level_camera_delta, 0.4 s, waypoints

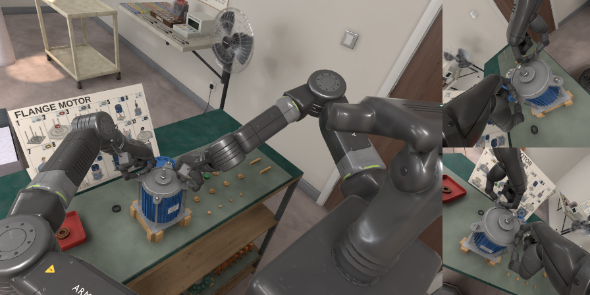R 9 621 584, 1 100 0, -63 1 78, 5, tips 17 31 106, 23 59 108, 7 45 63, -10 43 56, -22 41 51. L -134 621 595, -1 100 -1, -72 -1 -70, 6, tips 18 -31 107, 20 -59 108, 6 -45 62, -11 -43 56, -22 -42 51. Base. Camera 1664, 11 62 77, 99 -17 0

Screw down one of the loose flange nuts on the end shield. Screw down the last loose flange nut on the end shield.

R498499502500424500501t500501500i496503500m499499510r500498505l501498507 L499498500501424500501t500499499i499497500m500502507r500502506l501503504 B500500500
